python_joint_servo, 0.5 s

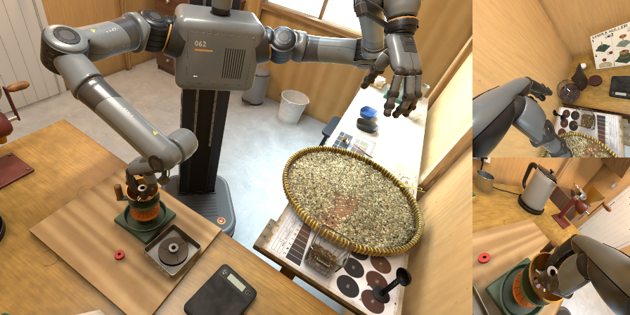R joints 81 62 -95 98 -96 102 -13, 454 -245 903, 0 0 -100, -42 -91 0, 15, tips 17 32 123, 25 63 125, 6 65 124, -14 43 57. L joints 55 86 -12 117 86 -97 43, 524 305 1281, 0 0 -100, -100 0 0, 96, tips 17 13 122, 29 -106 123, 6 -107 125, -18 -107 121. Torso joints 668. Base. Camera 1018 -179 1557, -71 25 -66, 19 97 16
right.servo_j([1.405, 1.078, -1.652, 1.710, -1.672, 1.779, -0.223])
right.gripper.move(0.015)
right.move_thumb(0.017, 0.032, 0.123)
right.move_index(0.025, 0.063, 0.125)
right.move_middle(0.006, 0.065, 0.124)
right.move_ring(-0.014, 0.043, 0.057)
left.servo_j([0.953, 1.499, -0.210, 2.045, 1.496, -1.685, 0.753])
left.gripper.move(0.096)
left.move_thumb(0.017, 0.013, 0.122)
left.move_index(0.029, -0.106, 0.123)
left.move_middle(0.006, -0.107, 0.125)
left.move_ring(-0.018, -0.107, 0.121)
torso.move(0.668)
base.move(0.000, 0.000, 0.000)

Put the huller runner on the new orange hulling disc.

right.servo_j([1.403, 1.083, -1.650, 1.715, -1.668, 1.778, -0.214])
right.gripper.move(0.000)
right.move_thumb(0.021, 0.055, 0.114)
right.move_index(0.024, 0.049, 0.120)
right.move_middle(0.006, 0.052, 0.119)
right.move_ring(-0.013, 0.042, 0.056)
left.servo_j([0.949, 1.502, -0.206, 2.048, 1.499, -1.684, 0.754])
